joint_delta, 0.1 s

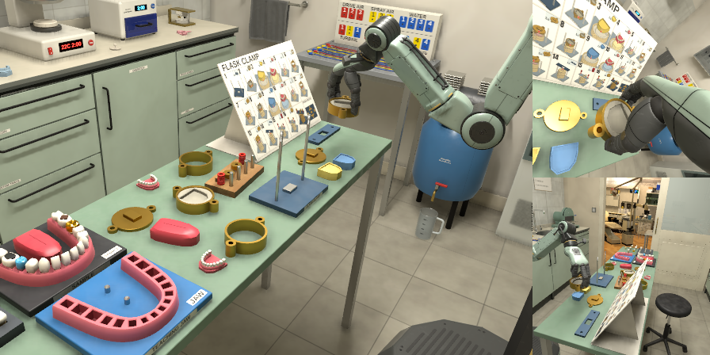R joints -18 9 120 -28 -100 26, 566 70 1015, -3 -10 -99, 93 -38 1, 86, tips 20 6 149, 31 111 150, 8 111 150, -14 51 67. Torso joints 739. Base. Camera -174 1236 1489, 58 -66 -48, -73 -69 6

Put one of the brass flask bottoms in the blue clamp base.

R462509531528482450485t502537496i499482500m500482498r500500500
